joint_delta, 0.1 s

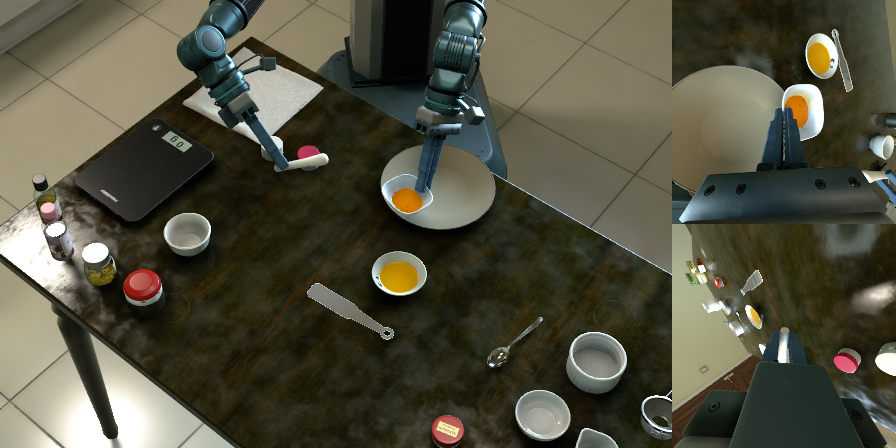R joints 29 111 126 47 -77 37, 736 -362 863, 54 51 -67, -73 -10 -67, 13. L joints -20 120 129 4 -56 -128, 779 -113 824, 50 -25 -83, 41 -78 48, 2. Torso joints 534. Camera 1956 -384 2186, -63 6 -78, 10 100 0

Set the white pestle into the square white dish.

R445486486498564479487 L515487487509497483498
